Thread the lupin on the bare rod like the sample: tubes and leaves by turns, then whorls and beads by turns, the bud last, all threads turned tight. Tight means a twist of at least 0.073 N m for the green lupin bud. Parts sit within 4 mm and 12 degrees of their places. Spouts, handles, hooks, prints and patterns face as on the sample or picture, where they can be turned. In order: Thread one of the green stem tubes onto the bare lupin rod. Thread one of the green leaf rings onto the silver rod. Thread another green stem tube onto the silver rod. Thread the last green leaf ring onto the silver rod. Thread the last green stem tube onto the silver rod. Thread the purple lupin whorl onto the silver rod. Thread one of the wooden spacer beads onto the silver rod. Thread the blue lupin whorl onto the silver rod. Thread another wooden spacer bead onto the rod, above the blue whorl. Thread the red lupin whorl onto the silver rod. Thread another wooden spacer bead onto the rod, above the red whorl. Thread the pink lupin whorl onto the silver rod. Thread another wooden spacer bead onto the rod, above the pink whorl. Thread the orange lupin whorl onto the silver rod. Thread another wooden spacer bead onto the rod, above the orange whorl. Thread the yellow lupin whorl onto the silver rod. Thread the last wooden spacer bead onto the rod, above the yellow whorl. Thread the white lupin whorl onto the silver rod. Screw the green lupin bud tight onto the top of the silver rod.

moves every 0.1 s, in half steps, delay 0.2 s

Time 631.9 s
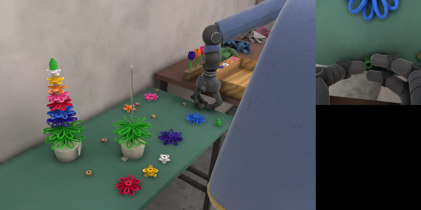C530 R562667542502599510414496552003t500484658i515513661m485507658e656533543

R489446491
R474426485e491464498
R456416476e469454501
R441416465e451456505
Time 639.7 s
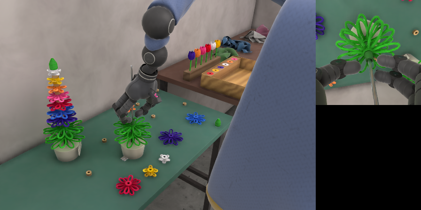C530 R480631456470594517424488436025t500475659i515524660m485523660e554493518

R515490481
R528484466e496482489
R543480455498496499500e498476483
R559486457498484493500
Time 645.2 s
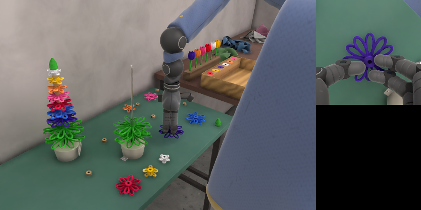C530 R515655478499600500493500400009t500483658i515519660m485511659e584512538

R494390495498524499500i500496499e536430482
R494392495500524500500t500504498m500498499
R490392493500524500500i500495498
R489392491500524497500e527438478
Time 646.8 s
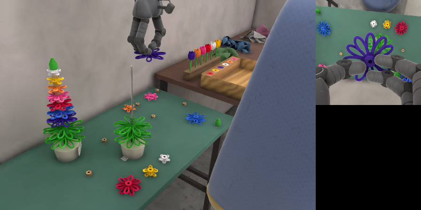C530 R492572462500600500441500419006t500484658i515520661m485507658e585460511

R469502481
R487500490t500504497i500493497
Rt500502498i500494497m500501500
Ri500495498m500502501
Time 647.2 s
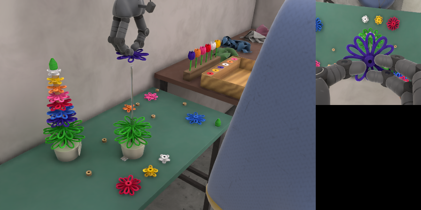C530 R480571456501600500441500419006t500484659i515520661m485507658e574459506

hold
hold
hold
R500508497
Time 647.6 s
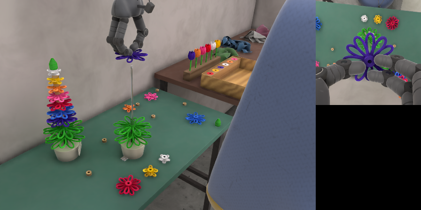C530 R479571455500600500441500419008t500484659i515519661m485509659e573459506

R501518498
R500522500
R498520499
R500514497
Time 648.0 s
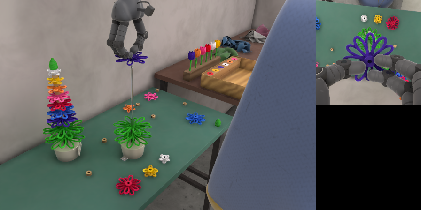C530 R479574456500600500441500419008t500484659i515519661m485509659e573461507

R501510496
R501510496
R500510497
hold
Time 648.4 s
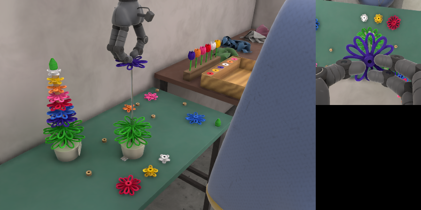C530 R479577456500600500441500419008t500484659i515519661m485509659e571463508

hold
hold
R500508497
R501520498
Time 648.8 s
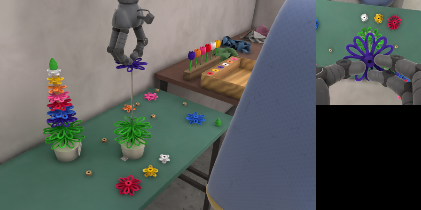C530 R479579456500600500441500419008t500484659i515519661m485509659e571464509

R501532498500502503500e497516510
R500542500503502510500
R503550500507502518500i500495498
R504554498509502527500t500504498m500499499
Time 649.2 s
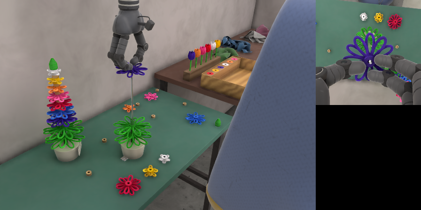C530 R479584456498600500440499420008t500484659i515519661m485509659e570466510

R504556498510502533500i500494497
R505556496510502533500t500504498i500493497m500498499e519540535
R505562496508502526500t500505498i500492497e504542528
R502570497505502519500e489550524
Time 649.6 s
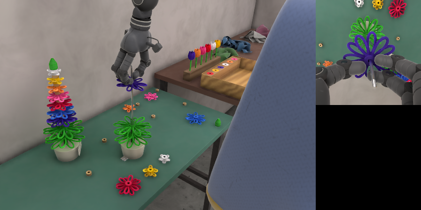C530 R479596456479597506440492420007t500485658i515520661m485509659e573473516

R500580497504502511500e476558524
R501584498502502504500e467560517
R500578497t500504498
R500566497500502500500t500503498i500493497m500501500
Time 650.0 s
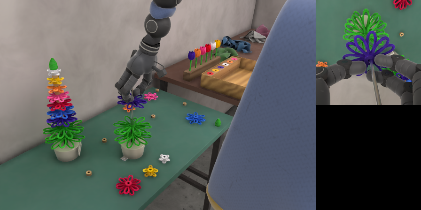C530 R479613456468594510440488421006t500485659i515520661m485507658e570483521

R501548498m500501501
R502528497502502501500t500502498i500494497
R502510497i500493497
R500502497t500503498
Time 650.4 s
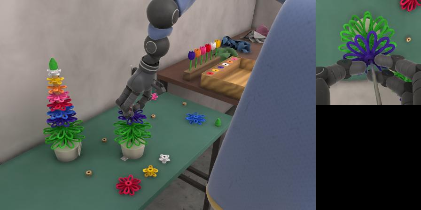C530 R479626457468594510439488422006t500485659i515520661m485508659e563493523

Rm500499499
R501500498t500504498i500492497
Rt500503498i500494497
R501498498t500501499i500498499m500500501
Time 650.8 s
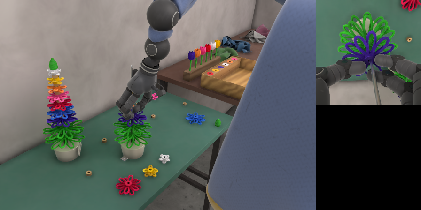C530 R479627456467594511438488422007t500485658i515520661m485508659e562495523

R501496498t500499500i500501500m500501501
R500490497t500497500i500502500m500503500
R500486497t500495500i500503500m500504500
R500484497t500492501i500507500m500513501
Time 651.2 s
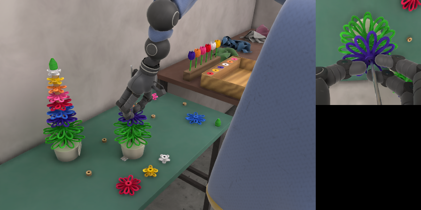C530 R480627457468594511438488422007t500485658i515521661m485508659e563495523

R500484497t500493500i500505499m500513501e508490499
Rt500495500i500500499e506492499
Rm500505500
hold
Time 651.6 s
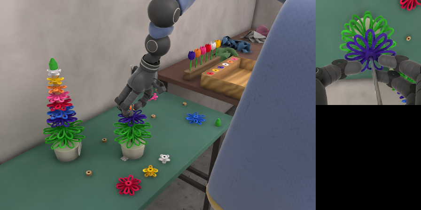C530 R480624457467594511438488422024t500476658i515526660m485520660e564492523

hold
Ri500499500
hold
hold
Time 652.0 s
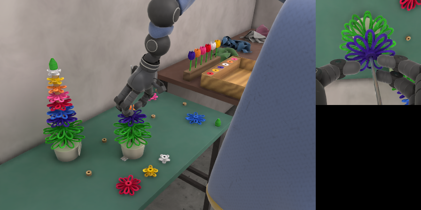C530 R480624457468594511438488422026t500475658i515524660m485523660e564492523

hold
hold
hold
hold
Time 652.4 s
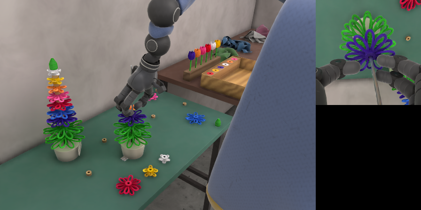C530 R480624457468594511438488422026t500475658i515524660m485523660e564492523

hold
hold
hold
R507494490t500501500
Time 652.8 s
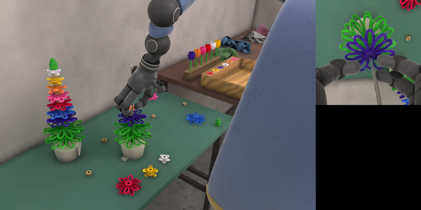C530 R480624457468594511438488422026t500475658i515524660m485523660e564492523

R516490482t500503499i500498499m500498499
R528484466t500501500i500499500m500499500
R533480450500500497500t500502499i500498499m500498499
R518480431498500493500t500504499i500496499m500497499e463472466
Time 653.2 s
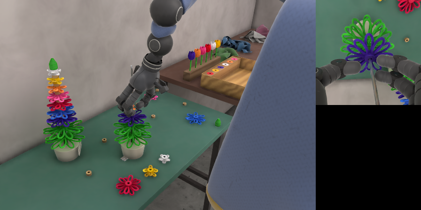C530 R482623454467594511438488422023t500476658i515523660m485522659e564491522

R493484414495498486500t500500501i500499500m500500501e436474448
R464494409495496481500i500501501e417490444
R445506414495496481500e412508444
R431520429493494482500e413526448
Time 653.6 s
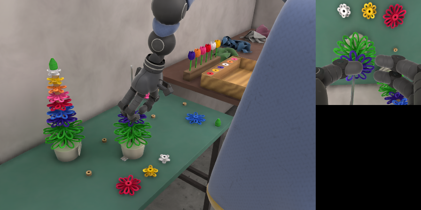C530 R484619438474596509439490422020t500478658i515520659m485521659e555485514

R426532443493494482500e419540455
R422544457493494482500e422550460
R422554470493494482500e426556461
R422564483495494484500
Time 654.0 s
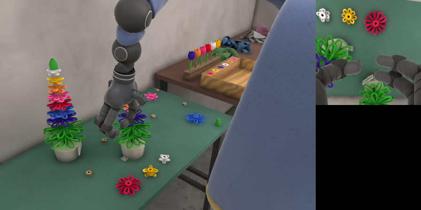C530 R470625424488599504441496420022t500477659i515522660m485522660e535489501

R428570492495494486500
R438576502498494493500
R447578510e460560479
R459574517e471552488
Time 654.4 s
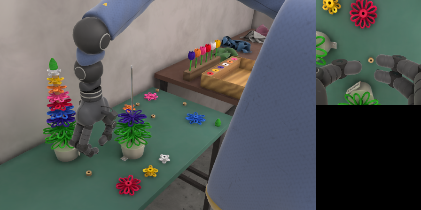C530 R453640421501600500444500417022t500477659i515522660m485522660e519502492

R471564518
R483546515
R491528508
R498510503
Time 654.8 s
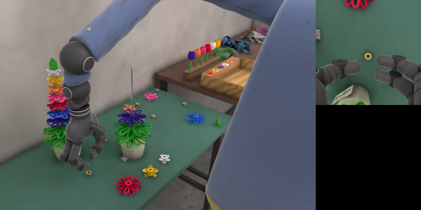C530 R445656424501600500445500417022t500477659i515522660m485522660e512513488

hold
hold
hold
hold
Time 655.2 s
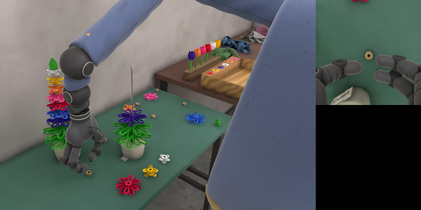C530 R444658425500600500445500416022t500477659i515522660m485522660e512516489

hold
hold
R500498500
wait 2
R501498498
R501500498
R501514498
R498530499
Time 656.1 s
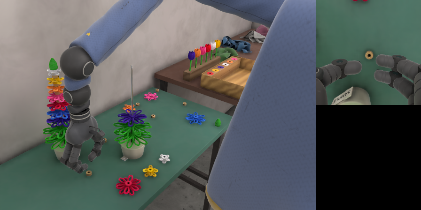C530 R444658425500600500445500417022t500477659i515522660m485522660e512516489

R498538499
R498538499e489530494
R501532498e490522493
R501522498
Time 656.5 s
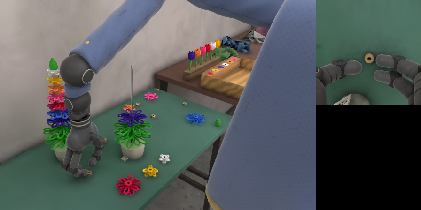C530 R444665426500600500445500417022t500477659i515522660m485522660e510521489

hold
R501502498
hold
hold
R501496498t500505500i500495500m500496500
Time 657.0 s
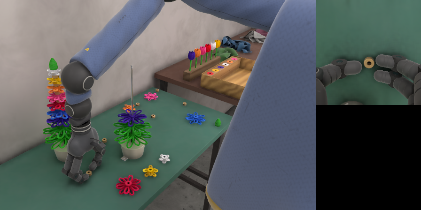C530 R444669425500600500445500417022t500477658i515522660m485521660e509524488

R500490497
Ri500495500m500495500
R500494500t500503500i500495500m500495500
Rt500503500i500495500m500496500
Rt500503500i500495500m500495500
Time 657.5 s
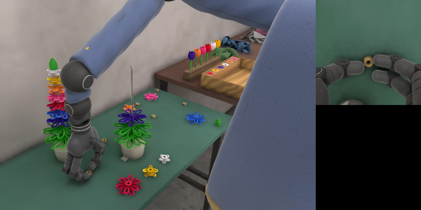C530 R443668425500600500445500417013t500482658i515517660m485517660e509523488

Rt500498500i500501500m500495500
Rm500495500
Rm500495500
Rt500502499i500499499m500501500
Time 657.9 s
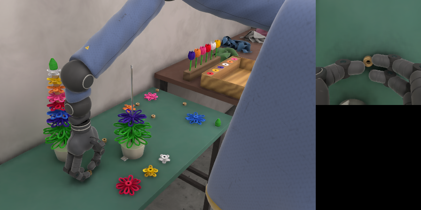C530 R443668425500600500445500417009t500482659i515515661m485511660e510523488

Rt500504499i500497499m500500499
Rt500504500i500497500m500498500
Rt500501500i500500501m500500501
Rt500502499i500498499m500499500
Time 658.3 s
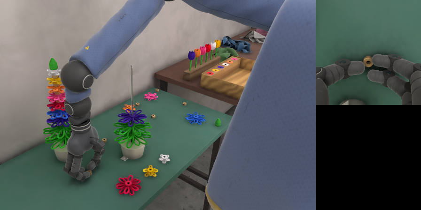C530 R443668425500600500445500417007t500483658i515515660m485510659e510523488

hold
Rt500503498i500496498m500498499
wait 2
R501488498t500503499
R501474498
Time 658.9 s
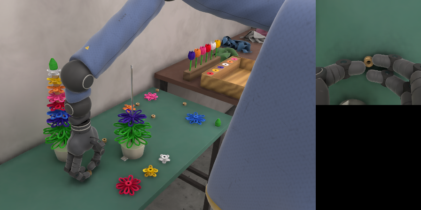C530 R443668425500600500445500417005t500483658i515516660m485507659e510523488

R501450498
R501430498e515452504
R502410501e519438502
R504400505e525434504
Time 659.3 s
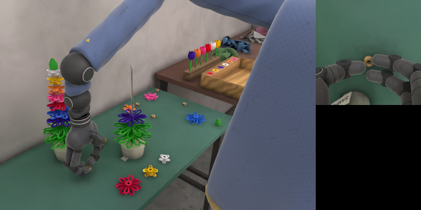C530 R444660425500600500445500417005t500484659i515516660m485507659e511520489

R505396506e530434508
R507396510e534434508
R509396515
R511398519
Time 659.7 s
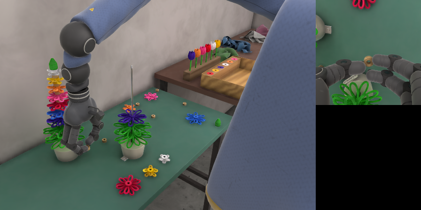C530 R444639427499600500445500417005t500484659i515516660m485507659e517504490

R516400525
R521404529e549438512
R523406533e551438512
R528408536e556444516
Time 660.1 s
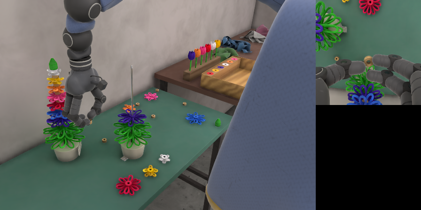C530 R448617432499600500445500416005t500484659i515516660m485507659e526490493

R535412540e561448519
R538414539e564450519
R544416541e568452520
R551422542e571458522
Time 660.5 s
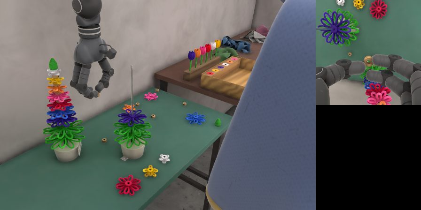C530 R454597441499600500445500416005t500484659i515516660m485507659e540477497

R559428538e576462523
R567436534e579466523
R567450531e574472525
R562464525e564482522
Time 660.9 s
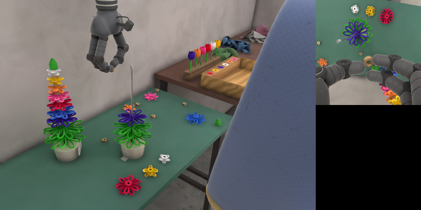C530 R467581450499600500445499416005t500484659i515516660m485507659e556466502

R545478514e545490514
R528486506
R512492501
hold
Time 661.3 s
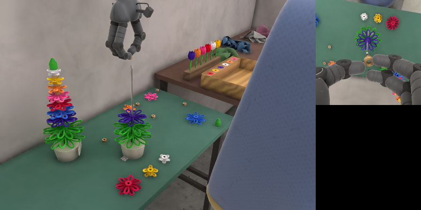C530 R479574455499600500445500416005t500484659i515516660m485507659e571461507

hold
hold
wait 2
R499498494
hold
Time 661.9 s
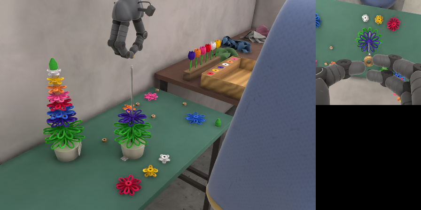C530 R479573456500600500445500416005t500484659i515516660m485507659e573461507

hold
hold
R498508496
R498518496
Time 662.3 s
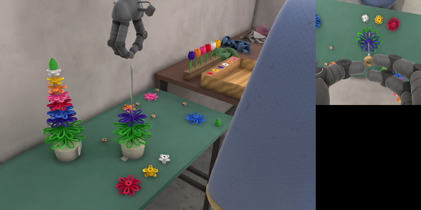C530 R479573455500600500445500416005t500484659i515516660m485507659e572461507

R498522496
R501518496
R501514496
R500512497
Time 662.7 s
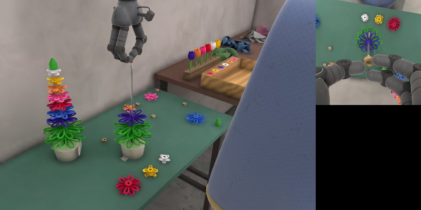C530 R479577455500600500445500416005t500484659i515516660m485507659e571463508

R500510497
R500508497
R500504497
hold
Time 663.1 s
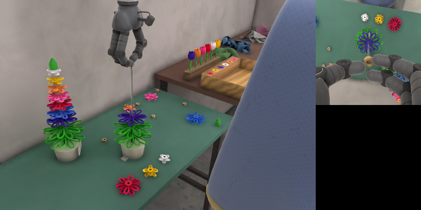C530 R479580455500600500445500416005t500484659i515516660m485507659e570465509

hold
R500508497
R501522498
R503536500503500510500e507522520
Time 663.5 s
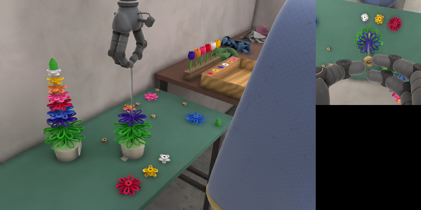C530 R479581455500600500445500416005t500484659i515516660m485507659e570465509

R501548498504500521500e521528531
R505554496506500528500
R505558496507500533500
R505560496509500535500
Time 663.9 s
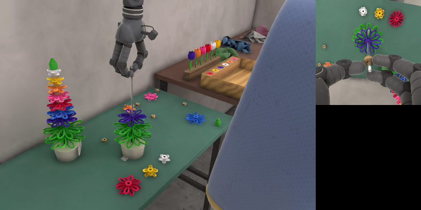C530 R479590455490600502445496416005t500484659i515516661m485507659e571469513

R505564496507500530500
R502576497504500518500e496558535
R500586497501498508500e477560523
R500584497
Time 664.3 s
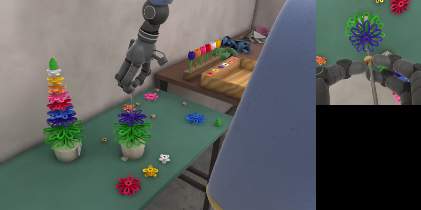C530 R479604455469595507447488416005t500484659i515516661m485507659e574479521

R501574496
R502552497
R502532497
hold
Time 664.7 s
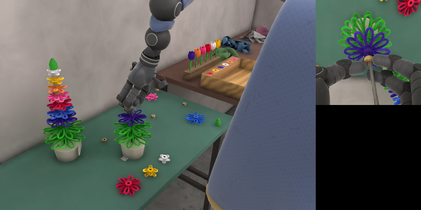C530 R479622455467594506448487416005t500484659i515516661m485507659e568492525

R500502497
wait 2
Rt500501499i500496498
R500494497t500501500i500499499
R500488497t500499500i500501500m500501500
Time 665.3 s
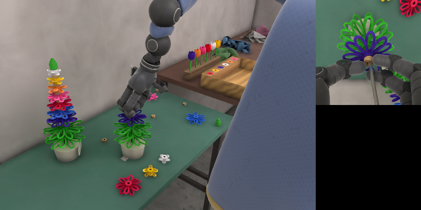C530 R479625456467594507448487416005t500484659i515516661m485507659e566495526

R501486498t500498500i500503500m500503500
R501486498t500496500i500504500m500504500e507490498
R500486497t500490500i500509500m500515501
Rt500493500i500506500
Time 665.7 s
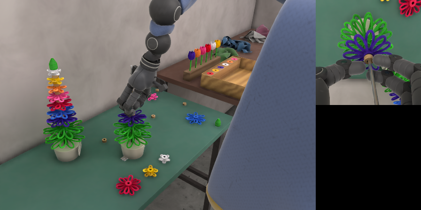C530 R479623456467594507448487416006t500483659i515517661m485508659e567494525

Ri500503500
Ri500500499m500505500
hold
Rt500501500i500498500m500499500
